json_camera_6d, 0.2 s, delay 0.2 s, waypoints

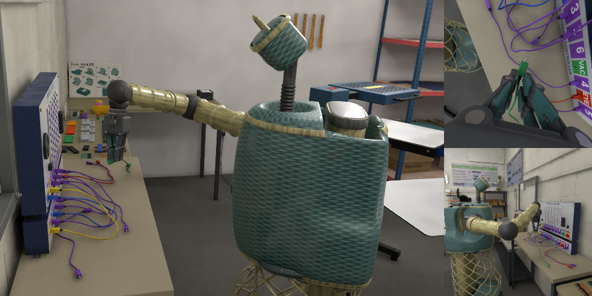R -385 29 1593, -9 98 16, -95 -14 29, 12. Base. Camera 694, 5 -95 -30
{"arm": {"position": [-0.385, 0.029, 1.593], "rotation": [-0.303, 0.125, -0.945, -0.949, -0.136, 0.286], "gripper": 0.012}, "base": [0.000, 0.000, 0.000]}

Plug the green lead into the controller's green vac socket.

{"arm": {"position": [-0.437, 0.010, 1.596], "rotation": [-0.742, -0.012, -0.670, -0.646, -0.253, 0.720], "gripper": 0.000}, "base": [0.000, 0.000, 0.000]}
